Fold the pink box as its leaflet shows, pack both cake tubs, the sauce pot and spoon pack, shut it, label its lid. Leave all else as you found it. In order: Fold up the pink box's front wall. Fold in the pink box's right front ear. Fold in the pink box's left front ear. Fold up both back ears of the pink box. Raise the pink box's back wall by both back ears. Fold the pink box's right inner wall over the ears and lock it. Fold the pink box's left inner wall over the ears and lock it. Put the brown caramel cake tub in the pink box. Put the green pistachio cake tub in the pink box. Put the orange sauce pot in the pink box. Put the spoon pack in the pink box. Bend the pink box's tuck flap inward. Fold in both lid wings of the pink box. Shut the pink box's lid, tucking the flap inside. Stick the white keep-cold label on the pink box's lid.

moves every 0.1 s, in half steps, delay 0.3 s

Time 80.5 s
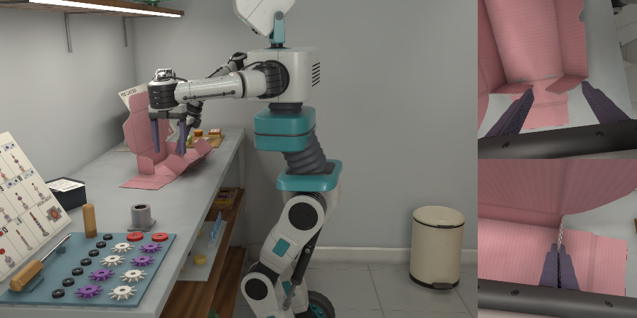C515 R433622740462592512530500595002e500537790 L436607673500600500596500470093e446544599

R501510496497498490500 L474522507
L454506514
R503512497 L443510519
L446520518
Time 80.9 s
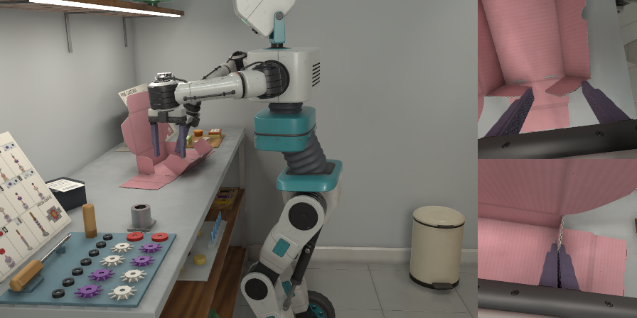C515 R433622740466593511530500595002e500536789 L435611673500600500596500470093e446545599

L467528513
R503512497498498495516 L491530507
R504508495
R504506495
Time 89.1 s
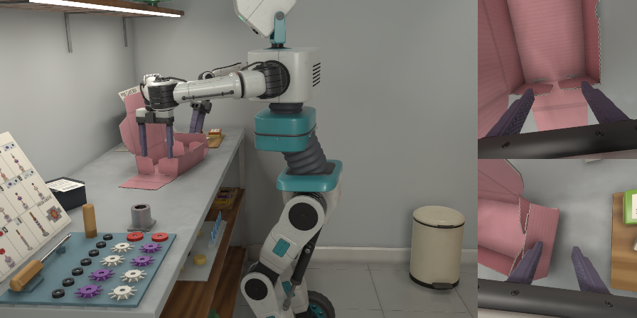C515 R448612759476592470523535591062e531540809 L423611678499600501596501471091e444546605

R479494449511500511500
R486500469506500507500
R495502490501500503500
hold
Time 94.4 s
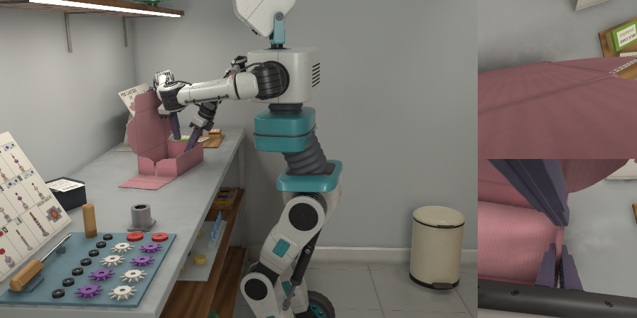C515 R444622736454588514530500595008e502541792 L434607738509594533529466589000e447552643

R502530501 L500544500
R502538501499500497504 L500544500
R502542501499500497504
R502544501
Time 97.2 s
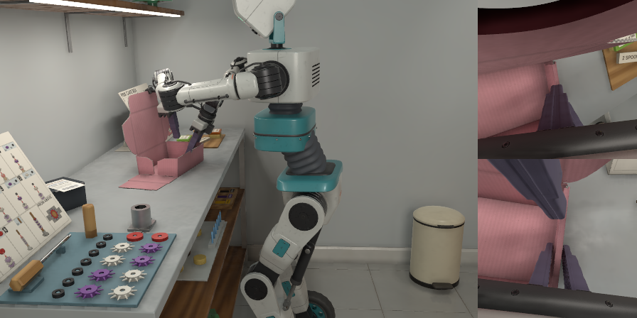C515 R444626736455588514531500595019e502542792 L434606737509594533529466589000e447552642

R500504500500500500495 L490490449496500500513e487488461
R500506500 L480480398490500503531e479482421
L473484371488500504500e482484403
R501502498 L473498365486500503540
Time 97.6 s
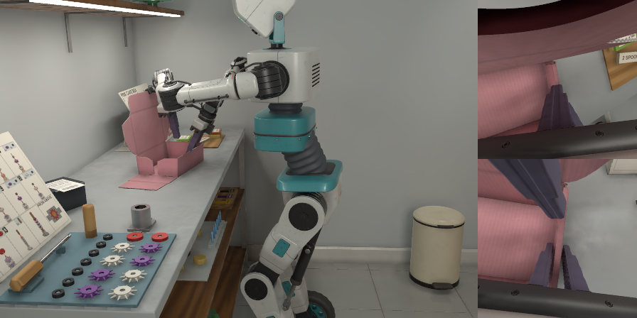C515 R444626736455588514530500595019e502542792 L434606736509594533530466589000e447552642

R500502500500500500495 L473502365484500502530
L474500363484500502527
R500500500500500500497 L474500363484500502500
L472504362484500502514e514486413
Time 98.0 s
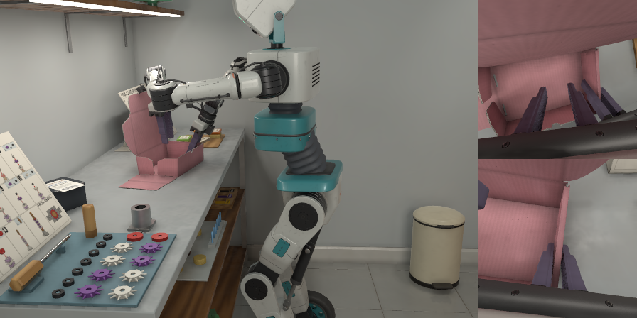C515 R444627736455588514530500595009e502542792 L428603708506597524530475592048e443549622

L470510366484500502500
L469518370484500502510
L465540381486500503500
L463554396488500504500
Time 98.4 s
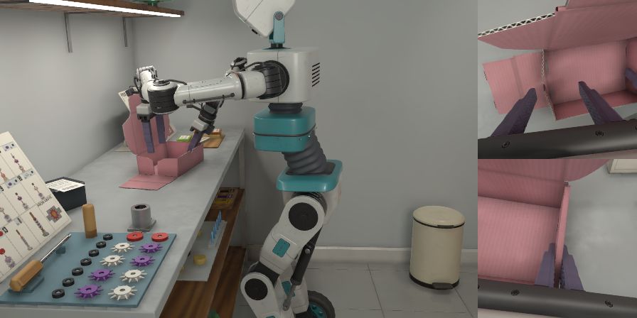C515 R444627736455588514530500595009e502542792 L422603678503599513530486594081e445547601

L477538437491500501500
L491512479
hold
hold
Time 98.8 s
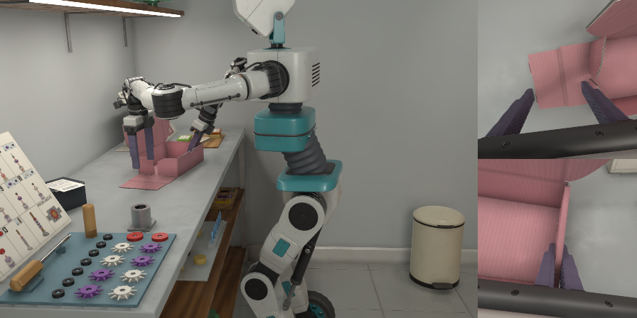C515 R444627736455588514530500595009e502542792 L415612653501600504530496595091e451549586

hold
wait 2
L499500502
hold
hold
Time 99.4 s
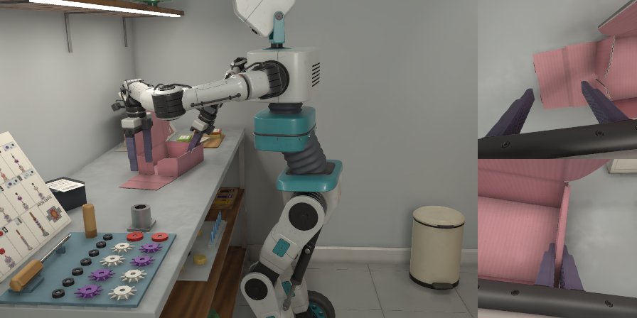C515 R444627736455588514530500595009e502542792 L414612652501600503530497595091e451549586

hold
L513484510499530502500
R500500500500500500503 L524470520497558503503e492478510
R500498500 L525466525497566503500
R501496498500500500506 L522470526497568501504
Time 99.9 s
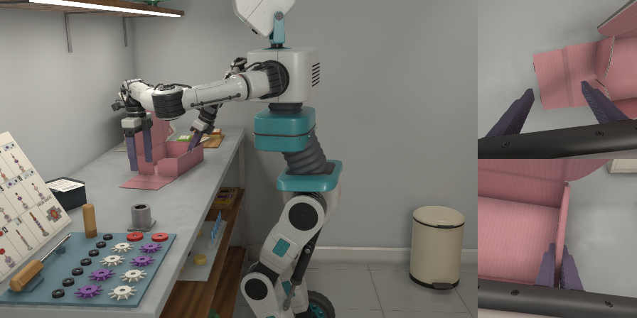C515 R444627736455588514530500595009e502542792 L414612653501600503530497595091e451549586

R501496498 L521478530497568501500
R501496498 L517488533497566501500
R500496500 L511498539500566500500
R500494500 L507504542500568500500
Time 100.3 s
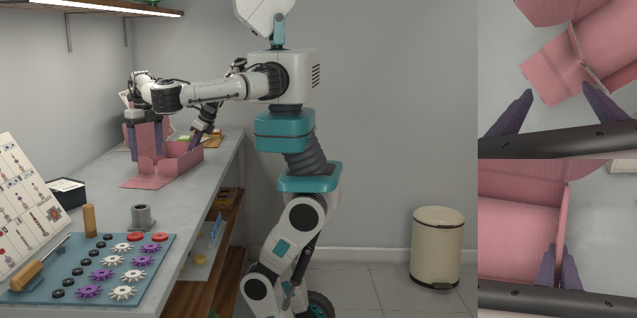C515 R444626736455588514530500595009e502543792 L419606658500600501571499570095e450545589

R500494500 L507508543500568500500
R499496502 L508510546500568500500e489500541
R499496502 L506510545500566500500e490494537
R500496500 L506512541500562500500
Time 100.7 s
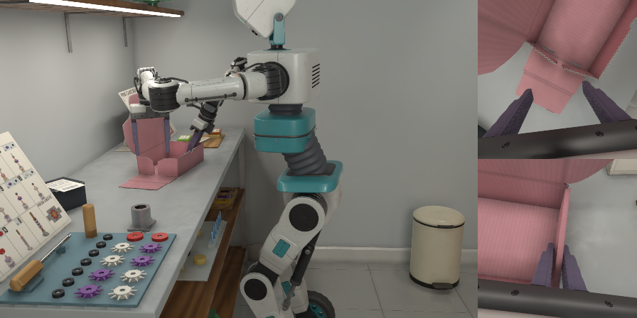C515 R444625736455588514530500595015e502542792 L422605666500600500597500525095e447545596

L503522525500538500500
L501534509
L500536500502502501500
R500500500500500500485 L500530500502500501483
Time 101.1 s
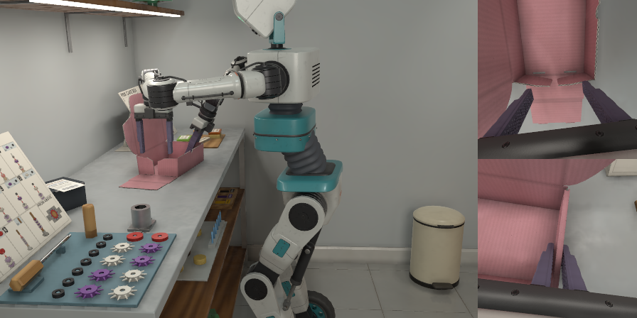C515 R444624736455588514530500595015e502541792 L423607676500600500597500475095e445545604

L501526498
hold
hold
hold
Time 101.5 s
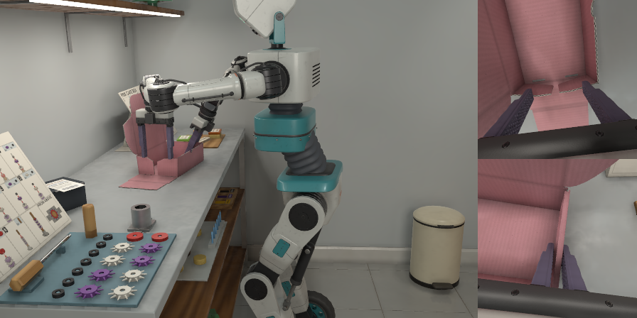C515 R444623736455588514530500595015e502541792 L423612677500600500595501469094e445547605

hold
hold
L497522497
hold
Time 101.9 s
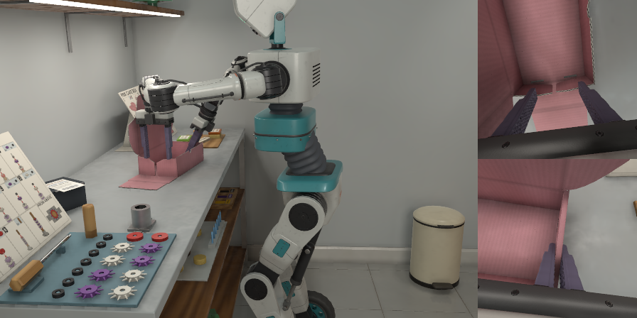C515 R445624736455588514531500595009e502541792 L424612677501600500595499469080e445548605

L497524497
hold
hold
L497526497
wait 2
R498510499
R498520499
R498530499
R498540499
R500542500
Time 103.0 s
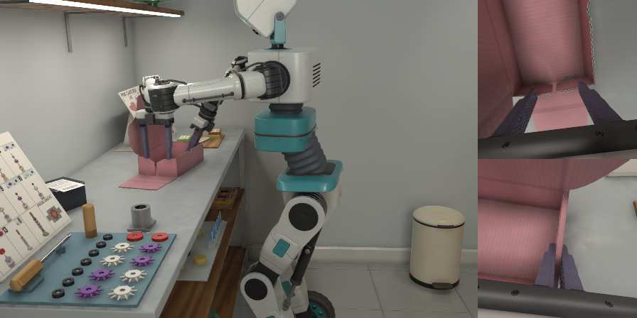C515 R445624736455588514531500595009e502541792 L424612677501600500595499469080e445548605

hold
hold
R501538498
R501536498498500495513
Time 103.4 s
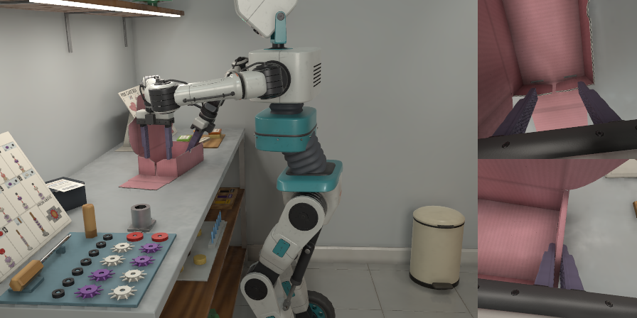C515 R444624736454587515531500595009e502542792 L424612677501600500595499469079e445548605

R501528498
R501520498
R501510498
R503496497
R513456494e506468507 Le502506494
R531428491501500498486e508450507
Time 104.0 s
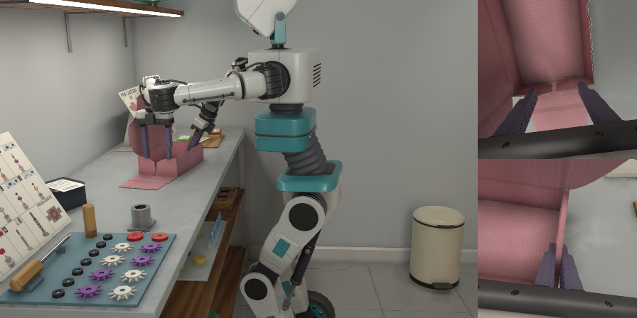C515 R445625736454588515531500595014e502542792 L424612677501600500595499469079e445548605

R532424489501500496500
R522436493501502487478
R489464502504504467500
R462490509508506452500
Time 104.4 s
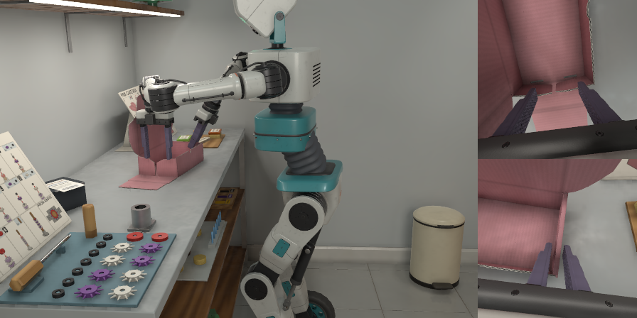C515 R450614734455588514530500595020e503537793 L424612677501600500595499469079e445548605

R449498510506508446500
R447500509505508448500
R461512506502508467500
R480530503502508488500
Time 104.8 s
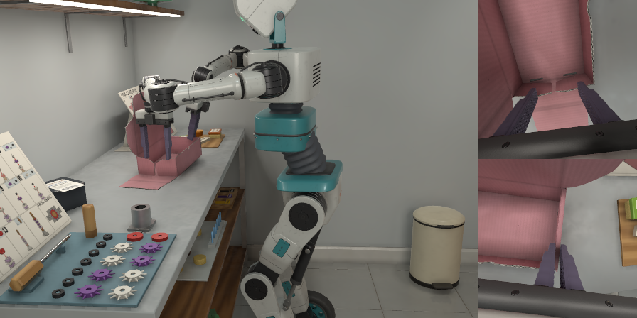C515 R447607735480596519531487594010e498530787 L423612677500600500595500470078e445548605

R491538501
R493534495 L504526495
R494530493
R493528495
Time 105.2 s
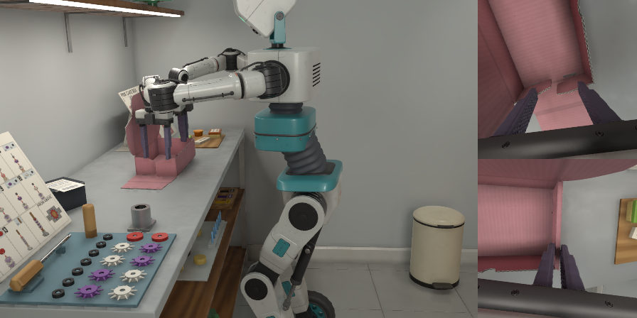C515 R442610736501598521528479594012e490532777 L423612678500600500595500470078e445547605

R493524495
hold
hold
hold
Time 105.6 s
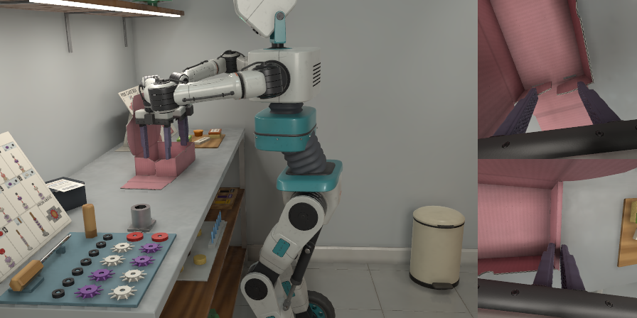C515 R442613736501598522528479594012e490534776 L423612677500600500595500470077e445547605

hold
hold
R497512497497506501510e500498500
R501504498497506501504
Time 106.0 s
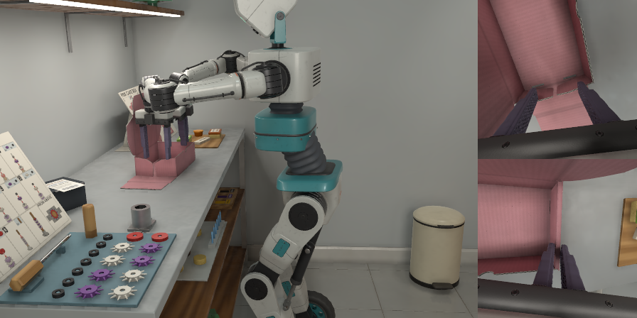C515 R442613736501597522528478593012e489534776 L423612678501600500595500470077e445548606

R501502498
R499500502
hold
hold
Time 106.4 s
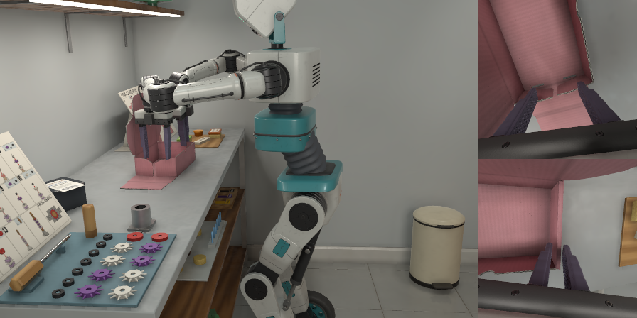C515 R442613736501598521529480593021e490533777 L423612678501600500595499470078e445548606

hold
hold
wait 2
R498504499
hold
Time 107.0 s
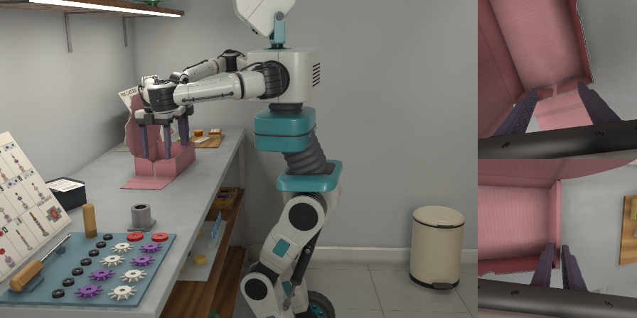C515 R442613736501598521531480593016e490533777 L423612678501600500595499470078e445548606

R498502499
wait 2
R496478494501498498500
R490458494501496498500
R470468505500486500500
R454488519500476500500
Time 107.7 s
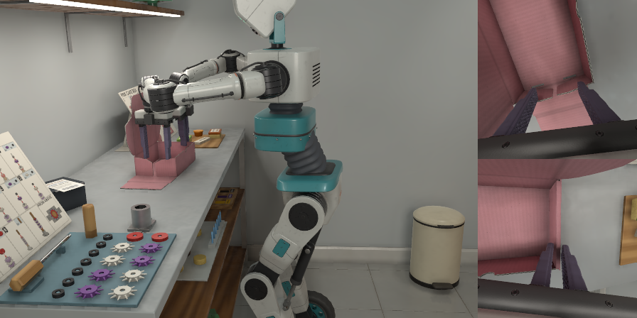C515 R442613736501598521531480593016e490533777 L423612678501600500595499470078e445548606

R464500514500482500500
hold
hold
R499502502500500500484
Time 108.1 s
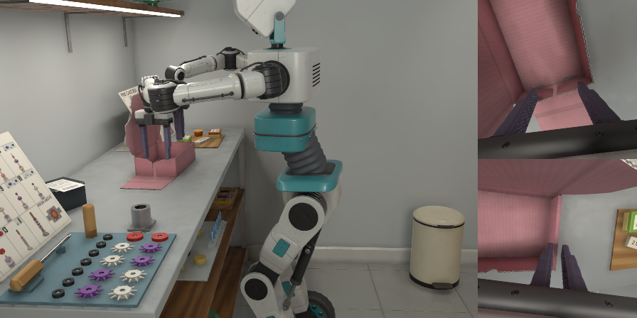C515 R436606737499598521521479596016e489531775 L423612678501600500595499470078e445548606

hold
R498502499
hold
hold
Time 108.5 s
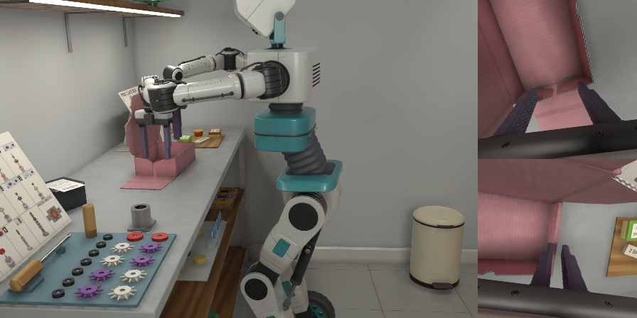C515 R435607738499598521518479596016e489531775 L423612678501600500595499470078e445548606

hold
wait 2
R489512496
R480524490
R486532492
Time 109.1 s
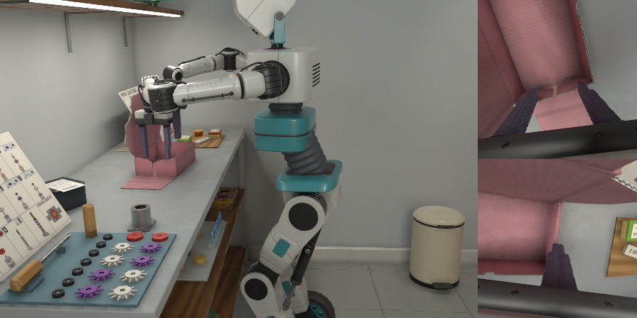C515 R435607738499598521518479596000e489531775 L423612678501600500595499470078e445548606

R494532498
R497534501e497510497
R499540502
R500540504
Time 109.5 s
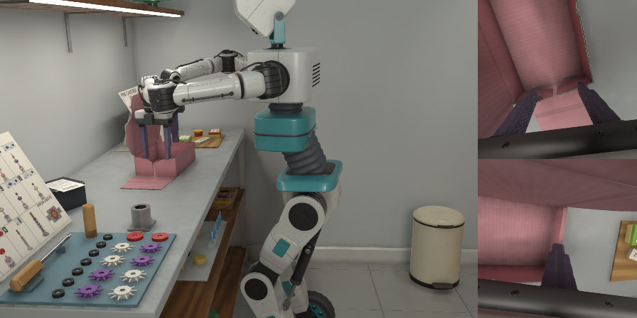C515 R432610736499598521518479596000e487534772 L423612678501600500595499470078e445548606

hold
hold
R501500503498500499528
R503468503497500503500
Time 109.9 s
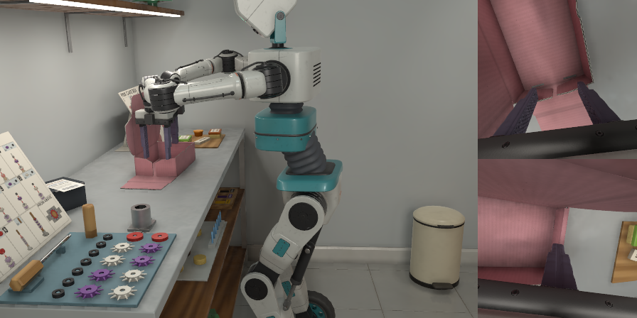C515 R432611736498598522518479596000e487534772 L423612677501600501595500470077e445548606

R516464502495498519500
R533482498491496533500
R539498498489496539500
R540502496489494539500e563496574
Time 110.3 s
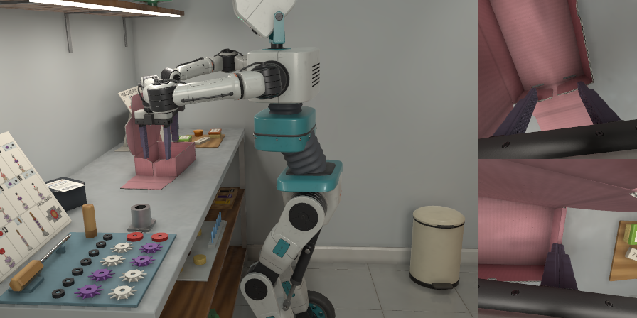C515 R433607736496598521519480596010e488532773 L423612677502600500595498470078e445548606

R541502494489494539500
R536504495491496535500
R510530497494496521500
R478558502
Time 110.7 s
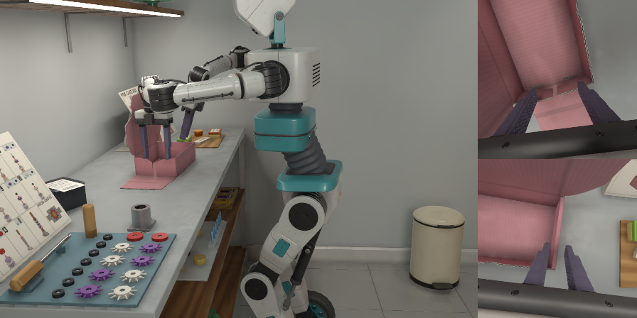C515 R442606736466593513519494598028e500530789 L423612678501600500595499469078e445548606

R464572505
R464570505e480528486
R470560505e485524488 Le503512493
R474546505500500500495
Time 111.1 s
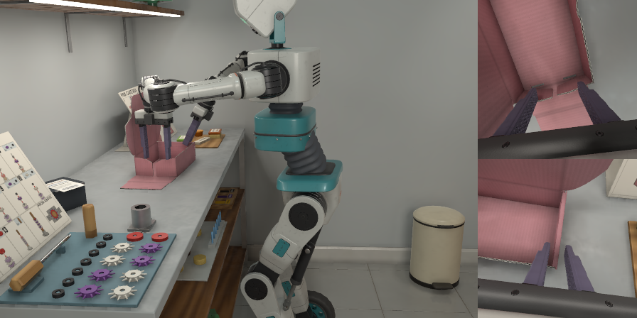C515 R442615736453588509518500598028e507536796 L423612677501600500595499469078e445547606

R484526502
R494510500
hold
hold
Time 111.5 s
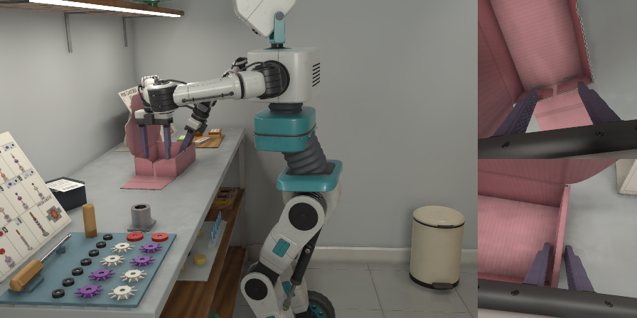C515 R436626737454588509518500598028e503542793 L423612677501600500595499470078e445548606

R500500500498500499495
hold
R498500499500500500495
hold
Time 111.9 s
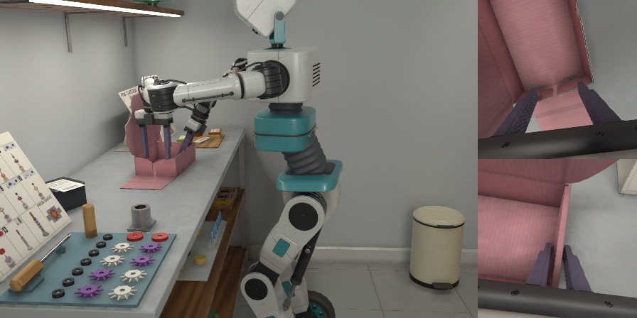C515 R436627737454588508518500598018e503543793 L423612677501600500595499470078e445548606

R498502499500500500497
R500502500500500500496
R499502502500500500497
hold
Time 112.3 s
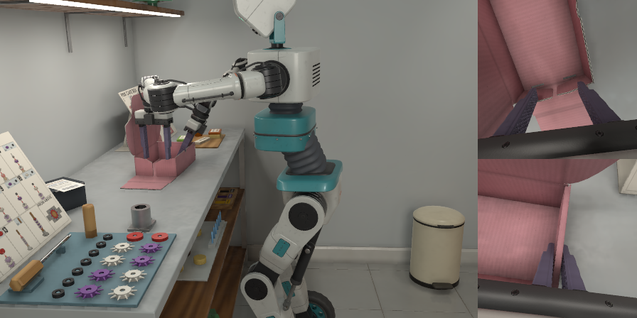C515 R436627737454588508518500598010e503543793 L423612677501600500595499470078e445548606

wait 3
L501500492500492506500
L500476489501486509500
L497454492502484511500
L495444492503480510503
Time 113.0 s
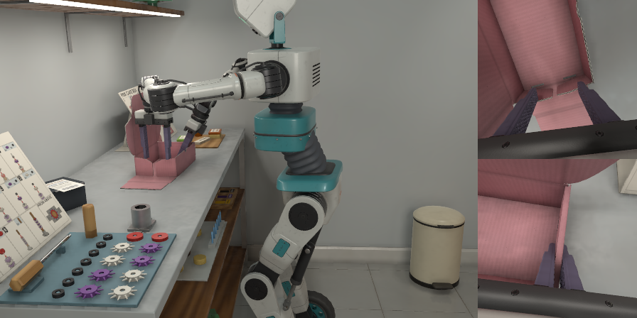C515 R436627737454588508518500598009e503543793 L423612677501600500595499470078e445548606

R505502498500502500500 L497466475501462503500
R508502497500504500500 L501490460501444498507
R510502495500504500500 L501500453501438496500
R512502496500506500500 L502502451501436496503e513500462
